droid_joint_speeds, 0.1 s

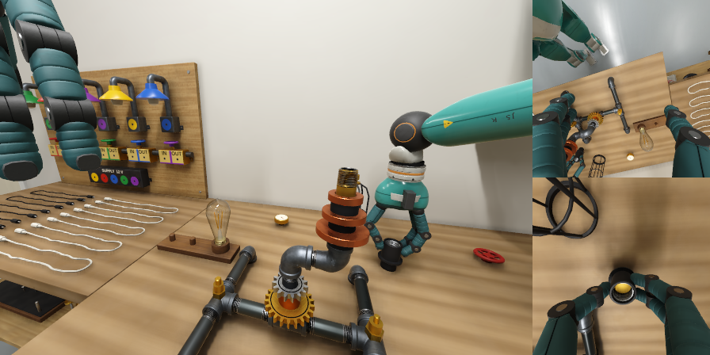R joints 76 53 -78 67 -90 74 -41, 554 -299 56, 0 0 -100, -33 -94 0, 25, tips 0 -21 145, 12 20 146, -12 22 146. L joints 96 64 -62 121 108 -96 -50, 352 146 300, 0 0 -100, 64 77 0, 124, tips 0 70 147, 12 -72 147, -12 -71 147. Torso joints 487. Base. Head -4 16. Camera 201 -7 311, 96 -7 -28, -7 -100 0

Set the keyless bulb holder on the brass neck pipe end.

[0.00, 0.00, 0.00, 0.00, 0.00, 0.00, 0.00, 0.92, 0.000, 0.000, 0.000, 0.000, 0.000, 0.000, 0.000, 0.000, 0.000, 0.00, 0.00, 0.00, 0.00, 0.00, 0.00, 0.00, 0.00, 0.000, 0.000, 0.000, 0.000, 0.000, 0.000, 0.000, 0.000, 0.000, 0.000, 0.000, 0.000, 0.00, 0.00, 0.00]
